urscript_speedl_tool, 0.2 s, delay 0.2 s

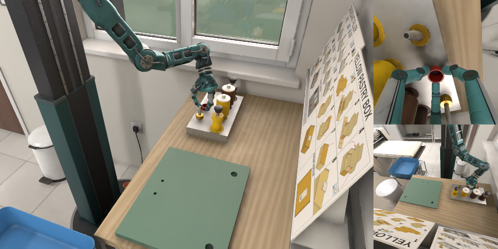R 80 749 1106, 0 100 0, -36 0 93, 31, tips 0 -23 152, 21 12 152, -22 13 152. Base. Camera 810, 0 61 79, 100 1 0

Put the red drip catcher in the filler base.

speedl(in_tool([0.000, 0.000, 0.000, 0.00, 0.00, 0.00]), a=5)
rq_move(176)
set_thumb([0.000, -0.028, 0.000])
set_index([0.032, 0.014, 0.000])
set_middle([-0.027, 0.014, 0.000])
set_base([0.000, 0.000, 0.00])
